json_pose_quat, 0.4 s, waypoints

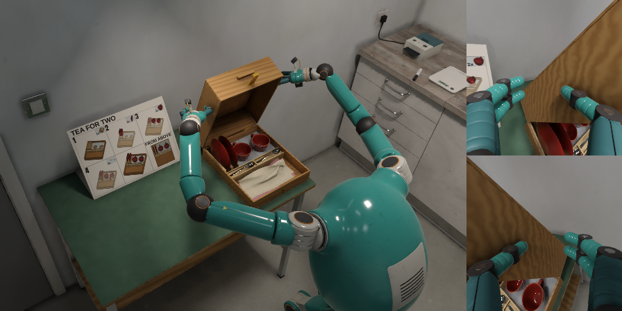R 746 -193 303, 70 61 -38, 53 -79 -30, 54, tips 0 -34 145, 12 38 146, -12 38 147. L 739 197 314, 70 -61 -37, -54 -79 29, 54, tips 0 33 144, 12 -38 147, -12 -37 146. Base. Camera -434 960 1446, 55 -45 -70, -59 -80 5
{"right": {"position": [0.746, -0.193, 0.303], "rotation": [0.279, -0.814, -0.161, -0.483], "gripper": 0.054, "thumb": [0.000, -0.034, 0.145], "index": [0.012, 0.038, 0.146], "middle": [-0.012, 0.038, 0.147]}, "left": {"position": [0.739, 0.197, 0.314], "rotation": [0.277, 0.810, -0.164, 0.491], "gripper": 0.054, "thumb": [0.000, 0.033, 0.144], "index": [0.012, -0.038, 0.147], "middle": [-0.012, -0.037, 0.146]}, "base": [0.000, 0.000, 0.000]}

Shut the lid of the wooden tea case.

{"right": {"position": [0.684, -0.184, 0.285], "rotation": [0.290, -0.843, -0.148, -0.427], "gripper": 0.083, "thumb": [0.000, -0.063, 0.144]}, "left": {"position": [0.678, 0.182, 0.292], "rotation": [0.291, 0.839, -0.152, 0.433], "gripper": 0.088, "thumb": [0.000, 0.067, 0.143], "middle": [-0.012, -0.038, 0.146]}}
